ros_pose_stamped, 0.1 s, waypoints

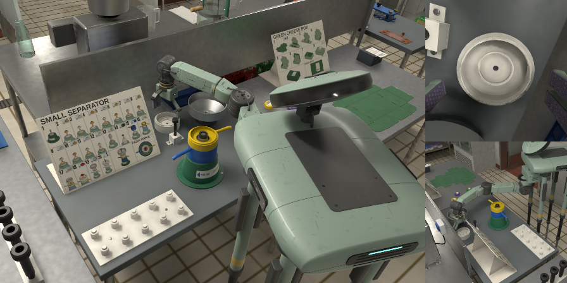R 842 259 76, -1 0 -100, 79 62 -1, 120. Base. Camera -557 498 1130, 72 -24 -65, -26 -96 8
pose: {position: {x: 0.8424, y: 0.2589, z: 0.0759}, orientation: {x: -0.438, y: -0.899, z: 0.004, w: 0.003}}
gripper: {position: 0.1200}
base: {forward: 0.0000, left: 0.0000, turn_left: 0.000}

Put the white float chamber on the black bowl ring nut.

pose: {position: {x: 0.8416, y: 0.2585, z: 0.0774}, orientation: {x: -0.438, y: -0.899, z: 0.001, w: 0.000}}
base: {forward: 0.0005, left: 0.0001, turn_left: 0.000}
